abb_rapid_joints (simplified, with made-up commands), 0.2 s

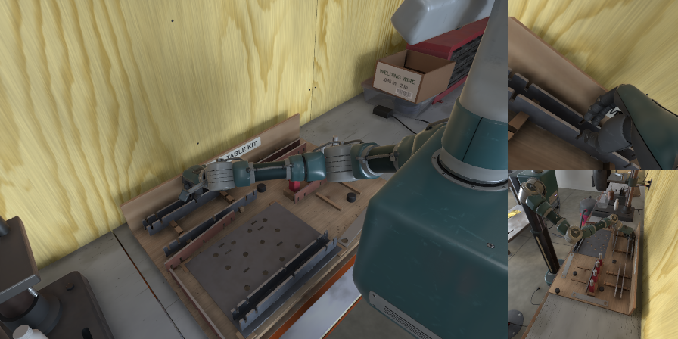R joints 52 15 -66 74 3 -61 67, 707 3 91, 31 -2 -95, 95 -6 31, 13, tips 15 33 124, 23 61 126, 7 60 126, -10 40 66, -21 39 60. Torso joints 795. Base. Camera 22 350 749, 58 -53 -62, -70 -71 -6
MoveAbsJ [52.2,15.3,-66.1,73.6,2.6,-61.0,67.4], v10, fine, tool0;
g_MoveTo 12.5;
Set_thumb [14.9,32.9,124.4];
Set_index [23.2,60.5,125.9];
Set_middle [6.7,60.3,125.5];
Set_ring [-9.7,40.4,66.3];
Set_little [-21.1,39.0,59.6];
Set_torso [795.4];
Set_base [0.0,0.0,0.0];

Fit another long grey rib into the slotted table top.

MoveAbsJ [51.9,15.2,-66.2,73.1,2.2,-60.6,67.6], v20, fine, tool0;
g_MoveTo 12.4;
Set_thumb [14.9,32.2,124.4];
Set_ring [-9.8,40.5,65.9];
Set_little [-20.9,38.9,59.7];
Set_base [-0.2,-0.1,0.0];
